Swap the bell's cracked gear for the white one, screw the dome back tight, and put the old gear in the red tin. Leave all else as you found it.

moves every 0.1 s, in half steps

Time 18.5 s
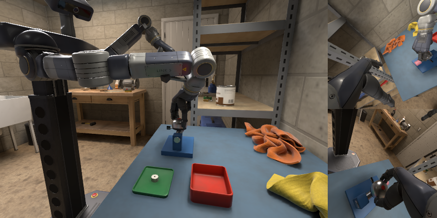C513 R514543392500600501464499593051t515513624i523580625m505579625r490542556l478542551e452495360 L503491450500600500402500518096t515512623i523394624m506394625r490460566l479461560e427489429

R496498501497498501500t500498500i500503500m500503500r500499500
Rt500498500i500504500m500504500
Rt500494500i500506500m500506500r500500502l500499501
Rt500495500i500503500m500503500r500499506l501497503
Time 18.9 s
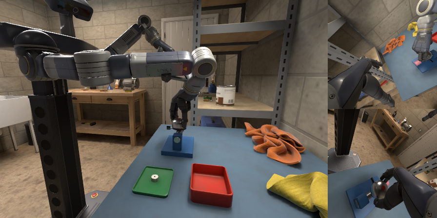C513 R514543392499600500463500593060t515509624i523585625m506584625r490541556l478541551e453494361 L503491450500600500402500518096t515512623i523394624m506394625r490460566l479461560e427489429

Rt500498500m501502500r500500505l501498505
Ri500499500r500500503
R498500499t500502500r500500502l500500502
Rr500500502l500501503
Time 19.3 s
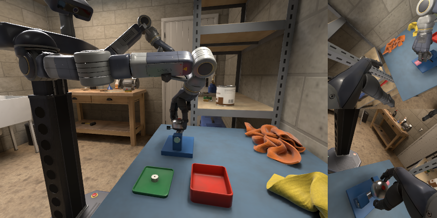C513 R514543392499600500464500593063t515507624i523586625m506585625r490541562l479539556e453494361 L503491450500600500402500518096t515512623i523394624m506394625r490460566l479461560e427489429

Rr500500502l500500504
Rr500500502l500500503
Rr500500502
R497498503501502498500r500500502
